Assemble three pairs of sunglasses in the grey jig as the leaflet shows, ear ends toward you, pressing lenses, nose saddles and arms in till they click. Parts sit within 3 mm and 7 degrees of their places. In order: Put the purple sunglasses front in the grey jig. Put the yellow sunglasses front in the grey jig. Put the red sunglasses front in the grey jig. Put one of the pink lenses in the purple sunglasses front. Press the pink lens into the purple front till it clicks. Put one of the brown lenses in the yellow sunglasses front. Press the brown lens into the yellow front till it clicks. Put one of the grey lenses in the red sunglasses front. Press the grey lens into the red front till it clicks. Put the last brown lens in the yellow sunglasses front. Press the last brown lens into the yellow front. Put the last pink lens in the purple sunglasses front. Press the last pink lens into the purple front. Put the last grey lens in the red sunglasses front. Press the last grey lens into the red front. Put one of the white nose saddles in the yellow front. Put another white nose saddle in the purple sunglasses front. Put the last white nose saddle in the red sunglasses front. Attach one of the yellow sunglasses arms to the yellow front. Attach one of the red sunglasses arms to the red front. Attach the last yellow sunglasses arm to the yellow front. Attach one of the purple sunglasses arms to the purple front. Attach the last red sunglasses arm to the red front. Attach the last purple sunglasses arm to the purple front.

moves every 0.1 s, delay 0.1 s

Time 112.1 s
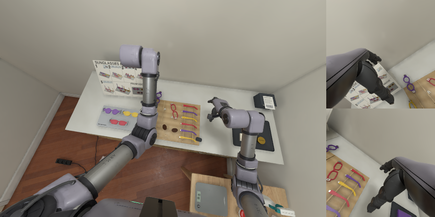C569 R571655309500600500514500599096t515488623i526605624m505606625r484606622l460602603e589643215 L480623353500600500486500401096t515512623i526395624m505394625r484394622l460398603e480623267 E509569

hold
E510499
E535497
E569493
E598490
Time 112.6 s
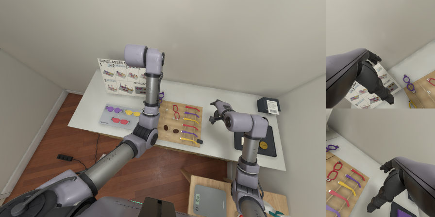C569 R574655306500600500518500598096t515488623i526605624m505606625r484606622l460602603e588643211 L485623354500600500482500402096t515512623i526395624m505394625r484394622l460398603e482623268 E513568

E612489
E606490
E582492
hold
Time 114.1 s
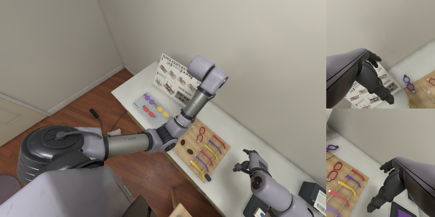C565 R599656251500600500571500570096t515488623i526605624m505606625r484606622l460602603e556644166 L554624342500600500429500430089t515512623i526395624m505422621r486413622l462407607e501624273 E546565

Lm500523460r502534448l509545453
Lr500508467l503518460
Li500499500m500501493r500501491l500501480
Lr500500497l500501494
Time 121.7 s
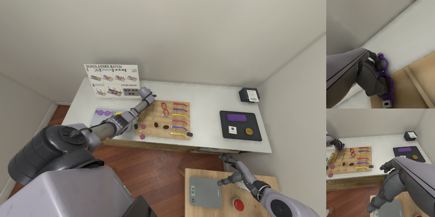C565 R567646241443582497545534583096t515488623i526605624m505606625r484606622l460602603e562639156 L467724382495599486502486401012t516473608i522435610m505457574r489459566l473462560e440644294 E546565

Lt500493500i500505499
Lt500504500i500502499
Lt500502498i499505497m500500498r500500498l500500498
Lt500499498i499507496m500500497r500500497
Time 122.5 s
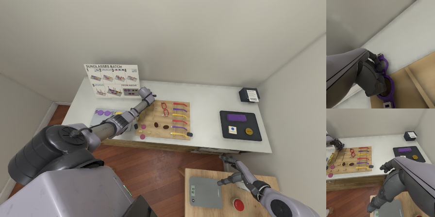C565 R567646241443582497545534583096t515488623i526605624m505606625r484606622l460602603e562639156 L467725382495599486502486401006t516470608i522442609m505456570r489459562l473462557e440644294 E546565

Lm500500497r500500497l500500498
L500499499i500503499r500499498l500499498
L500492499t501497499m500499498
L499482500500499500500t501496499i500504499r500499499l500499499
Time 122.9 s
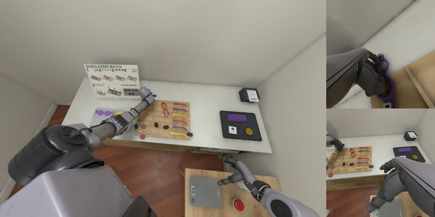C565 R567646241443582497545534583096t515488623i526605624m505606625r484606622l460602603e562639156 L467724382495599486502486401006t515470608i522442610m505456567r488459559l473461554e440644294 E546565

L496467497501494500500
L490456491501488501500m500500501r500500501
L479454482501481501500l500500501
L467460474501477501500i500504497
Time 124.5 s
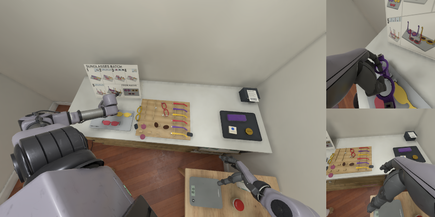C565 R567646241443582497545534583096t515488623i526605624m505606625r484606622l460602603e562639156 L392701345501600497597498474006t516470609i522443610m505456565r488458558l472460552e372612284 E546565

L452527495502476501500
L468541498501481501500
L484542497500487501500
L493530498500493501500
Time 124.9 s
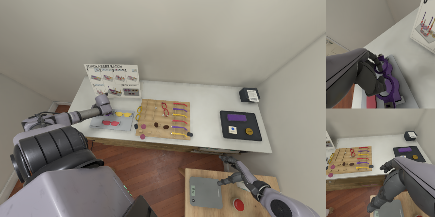C565 R567646240443582497545534583096t515488623i526605624m505606625r484606622l460602603e562639156 L374714343501600499600499507006t516470609i522443610m505456565r488458558l472460552e373614284 E546565

L496515500501497501500
L499505500
hold
hold
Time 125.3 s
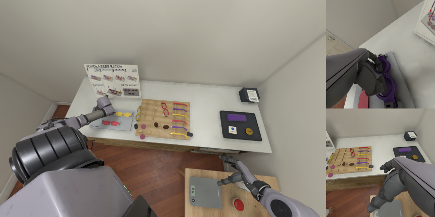C565 R567646241443582497545534583096t515488623i526605624m505606625r484606622l460602603e562639157 L372720343500600500599500511006t516470609i522443610m505456565r488458558l472460552e380624281 E546565

hold
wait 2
L499501501507500499500
L498502501513501499500
L498503499510501499500
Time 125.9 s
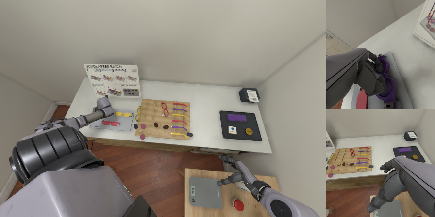C565 R567646241443582497545534583096t515488623i526605624m505606625r484606622l460602603e562639156 L372720344501600507599499511006t516470609i522443610m505456565r488458558l472460552e379623280 E546565

hold
L501502501
L500504500
L500505499
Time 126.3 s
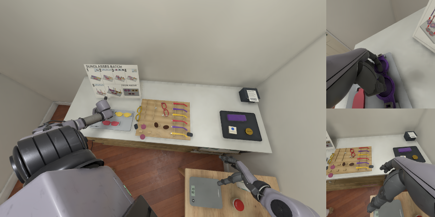C565 R567646241443582497545534583096t515488623i526605624m505606625r484606622l460602603e562639156 L372721344501599513599497510006t516470609i522443610m505456565r488458558l472460552e378623277 E546565

L500503500
L500501500
L500501500
hold
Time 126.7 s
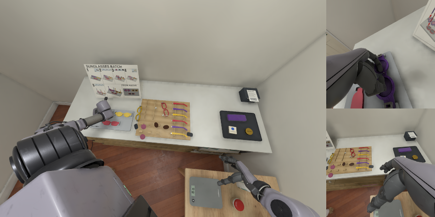C565 R567646241443582497545534583096t515488623i526605624m505606625r484606622l460602603e562639156 L372722344502599513599497510006t516470608i522443610m505456565r488458558l472460552e379624277 E546565

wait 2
Lt501497499i500503499
Lt500500501i500501500
Lt500501500i500499500
hold
Lt500502500i500498500
Lt500503500i500495500m500500502r500501502l500501501
Lt500504500i501493500m500501504r500501504l500501503
Lt500501500m500500506r500501505l500501504
Lt500499500i500498500m500500505r500501505l500501504
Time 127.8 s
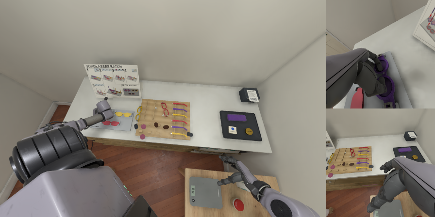C565 R567646241443582497545534583096t515488623i526605624m505606625r484606622l460602603e562639156 L372722344502599513599497510011t515473609i522438610m505456567r489459560l473461554e379625277 E546565

Lm500500504r500500504l500501504
Lm500500503
hold
Lm500500501r500500501
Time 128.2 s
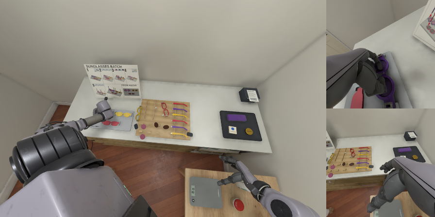C565 R567646241443582497545534583096t515488623i526605624m505606625r484606622l460602603e562639156 L372722344502599513599497510012t516472609i522436610m505456572r489460565l473462558e379625277 E546565

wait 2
L500490500t500503500i500496500
L503480500501501500500
L516475501501509499500
L534476500501519498500
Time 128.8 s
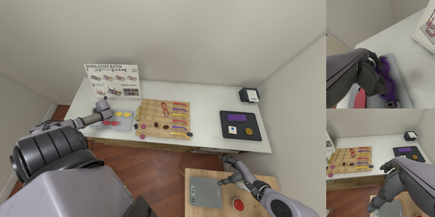C565 R567646241443582497545534583096t515488623i526605624m505606625r484606622l460602603e562639157 L373718344501599513600497509015t515474609i523433610m505456574r489460566l473462559e375620278 E546565

L549482499502529497500
L557490499502535497500
L560496499503538497500
L561499501503540496500
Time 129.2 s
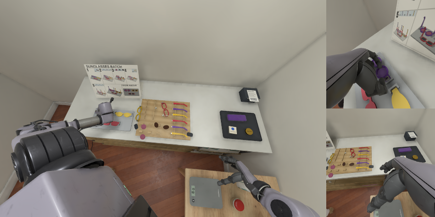C565 R567646241443582497545534583096t515488623i526605624m505606625r484606622l460602603e562639156 L392710343510599513595494471016t515475609i523432610m505456574r489460566l473462559e371616274 E546565

L561500501503541496500
L561501501503540496500
L560502501503540495500
L560504501504539495500
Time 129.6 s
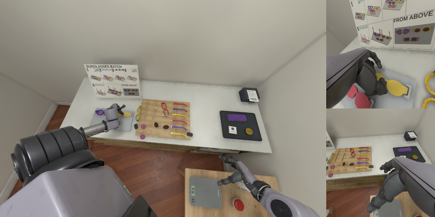C565 R567646241443582497545534583096t515488623i526605624m505606625r484606622l460602603e562639157 L418710343521598507563492422016t515475609i523432610m505456574r489460566l473462559e376624264 E546565

L555514501503534496500
L547524500502526497500
L535525501502517498500
L523520501501510499500
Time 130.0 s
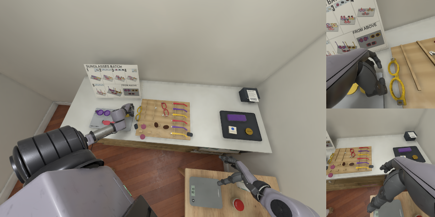C565 R567646241443582497545534583096t515488623i526605624m505606625r484606622l460602603e562639157 L441715343527596499518494402016t515475609i523432610m505456574r489460566l473462559e386635260 E546565

L510511500500505499500
hold
L500500500
hold
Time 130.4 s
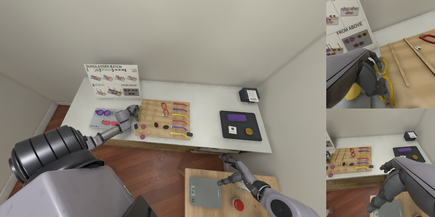C565 R567646241443582497545534583096t515488623i526605624m505606625r484606622l460602603e562639157 L447721343528596497509494401016t515475609i523432610m505456574r489460566l473462559e393639259 E546565

hold
hold
hold
L499507501
L498513501501500500500
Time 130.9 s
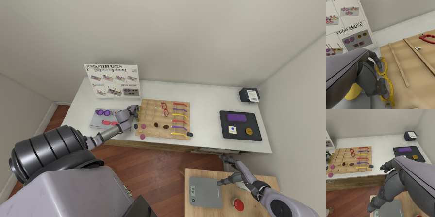C565 R567646241443582497545534583096t515488623i526605624m505606625r484606622l460602603e562639156 L447720343529596497509494401016t515475609i523432610m505456574r489460566l473462559e393639259 E546565

L500514500
L501510499
L502506500
hold
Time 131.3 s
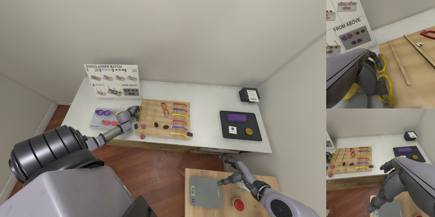C565 R567646241443582497545534583096t515488623i526605624m505606625r484606622l460602603e562639157 L447726343529596498509495401016t515475609i523432610m505456574r489460566l473462559e396642258 E546565

hold
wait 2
L499500500
Lt500501500
L499500500
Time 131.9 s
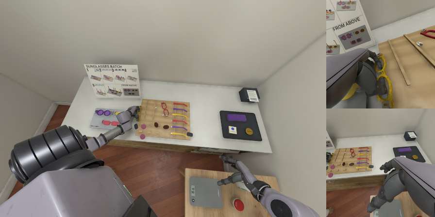C565 R567646241443582497545534583096t515488623i526605624m505606625r484606622l460602603e562639156 L447726343529596498509495401016t516475609i523432610m505456574r489460566l473462559e397642258 E546565

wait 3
Lt500496500i500504500
Lt500493500i499507500
Lt500490500i499510500
Lt500492500i500505500
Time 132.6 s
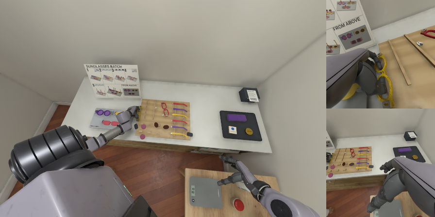C565 R567646241443582497545534583096t515488623i526605624m505606625r484606622l460602603e562639156 L447726343529596498509495401012t515472608i522435610m505456574r489460566l473462559e396642258 E546565

Lt500503499i500501499
Lt501501498i500504497m500500499r500500499
Lt501499497i500506496m500500497r500500497l500500497
Lt501496498i500506497
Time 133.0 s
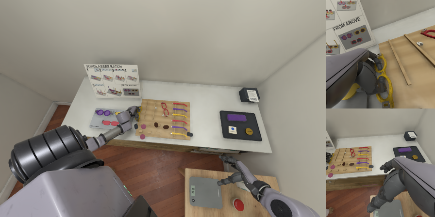C565 R567646241443582497545534583096t515488623i526605624m505606625r484606622l460602603e562639156 L447726343529596498509495401009t515471608i522439610m505456574r489460566l473462559e396642258 E546565

Lm500500497r500500497
Lt501493498i500507498m500500497r500500497l500500498
Lm500500497l500500498
Lm500500497r500500497l500500498
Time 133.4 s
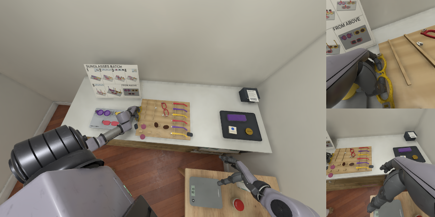C565 R567646241443582497545534583096t515488623i526605624m505606625r484606622l460602603e562639156 L447726343529596498509495401009t515472608i522440609m505456570r489460562l473462556e396642258 E546565

Lt501492497m500500497l500499498
L500496500t501493498m500500497r500499497l500499498
L500487500t501494498i500506497m500500497r500499497l500499498
L495476499499493501500m500500497l500499498
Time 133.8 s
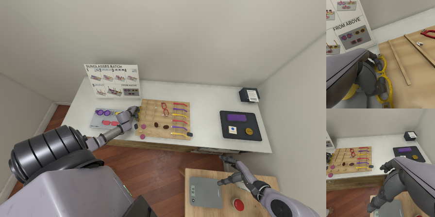C565 R567646241443582497545534583096t515488623i526605624m505606625r484606622l460602603e562639156 L447725343529596498509495401009t515472609i522440610m505456566r488459559l473461553e396642258 E546565

L485466498497480503500i500505497m500499498r500499498
L478469496496469505500t501495498r500498499l500499499
L474482496495462506500r500499500
L474495496494459507500
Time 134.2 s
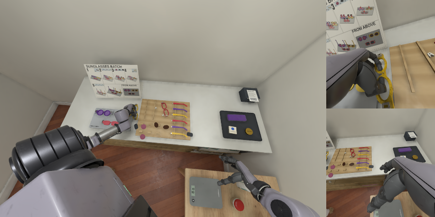C565 R567646241443582497545534583096t515488623i526605624m505606625r484606622l460602603e562639156 L441713343525597501534493406009t515472609i522440610m505455563r488458556l472460551e389637258 E546565

L474500497494457507500
L474500497494458507500
L474500497494458507500m500500501l500500501
L474503497494458507500
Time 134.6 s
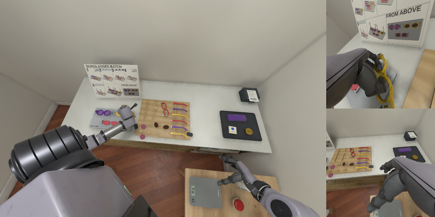C565 R567646241443582497545534583096t515488623i526605624m505606625r484606622l460602603e562639156 L429712341514599505583491445010t515472609i522440610m505455563r488457556l472460551e395641261 E546565

L474508497494460507500r500500501
L476513497494467506500
L481518498495476505500
L489516499497486503500
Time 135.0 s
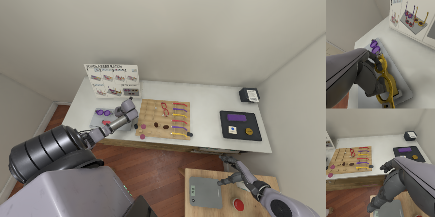C565 R567646241443582497545534583096t515488623i526605624m505606625r484606622l460602603e562639156 L418715340503600502600497499010t515472609i522440610m505455564r488457557l472460552e402643271 E546565

L496509499
hold
hold
hold
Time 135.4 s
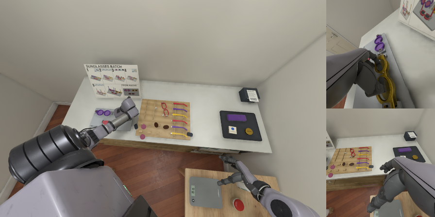C565 R567646241443582497545534583096t515488623i526605624m505606625r484606622l460602603e562639156 L415719339500600500599500511010t515472609i522440610m505455564r488457557l472460552e405644274 E546565

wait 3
L498503501502499500500
L497506501504499500500
L498505500503499500500
L500503500
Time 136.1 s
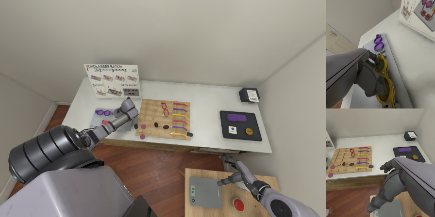C565 R567646241443582497545534583096t515488623i526605624m505606625r484606622l460602603e562639156 L414721340500600503599500512010t515472609i522440610m505455564r488457557l472460552e405644273 E546565

L500503501
L500503500
L500503500
L500503500
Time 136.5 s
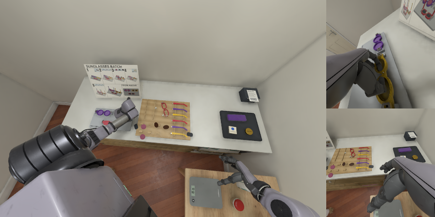C565 R567646241443582497545534583096t515488623i526605624m505606625r484606622l460602603e562639156 L414722340500600503599500512010t515472609i522440610m505455564r488457557l472460552e406645273 E546565

L500502500
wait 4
Lt501498499i500502499
Lt499500500i500501500
Lt500501500i500499500
hold
